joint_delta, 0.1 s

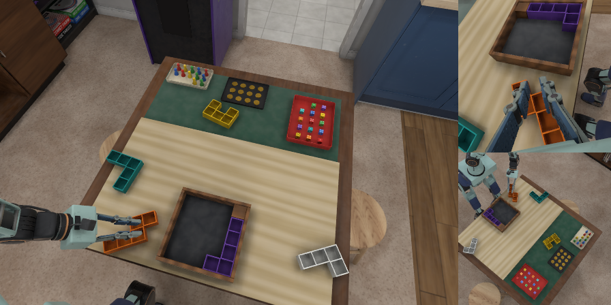R joints -45 35 13 136 -65 51 -9, 317 123 120, 38 -53 -76, -81 -58 -1, 22. Torso joints 377. Base. Camera 246 -202 896, 47 17 -87, 36 -93 1

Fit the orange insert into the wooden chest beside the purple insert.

R465529518468504517506500 B500500500
